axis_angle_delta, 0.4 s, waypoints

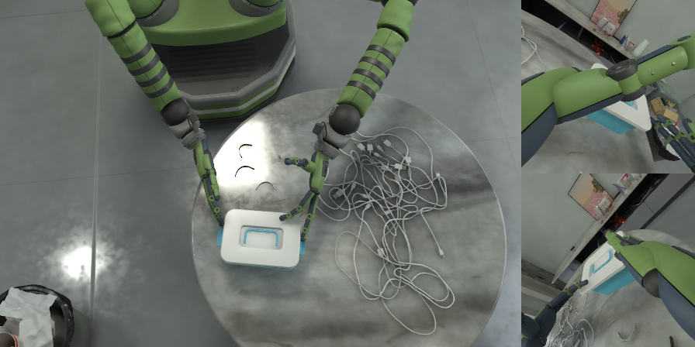R 731 90 585, 35 91 -23, 91 -38 -14, 31, tips 62 122 85, 27 162 112, 3 174 119. L 777 167 572, 17 -89 -42, -98 -21 6, 107, tips 144 -20 46, 21 -110 145, -4 -173 119. Camera 1185 122 1777, -36 1 -93, 9 100 -3

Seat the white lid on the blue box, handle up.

right position: -0.1 0.2 0.0; rotation: 0.19 -0.03 0.98 1.1; gripper: 2.8; thumb: 0.1 0.0 -0.1; index: 0.0 0.0 0.0; middle: 0.2 -0.5 0.6
left position: -0.2 -0.2 -0.2; rotation: -0.20 0.57 -0.80 0.9; gripper: 10.7; thumb: 0.0 0.0 0.0; index: 0.2 0.0 0.0; middle: 1.9 0.0 -0.2
